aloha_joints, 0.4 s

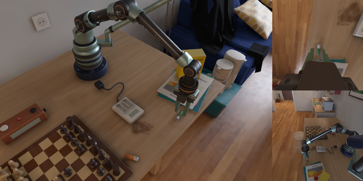R joints -52 57 62 61 90, 337 428 57, 0 0 -100, -61 -79 0, 26. Camera 822 240 710, -68 0 -73, 2 100 -1
[-0.904, 0.994, 1.084, 1.065, 1.563, 0.32]

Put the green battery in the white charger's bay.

[-0.913, 0.997, 1.099, 1.048, 1.563, 0.32]
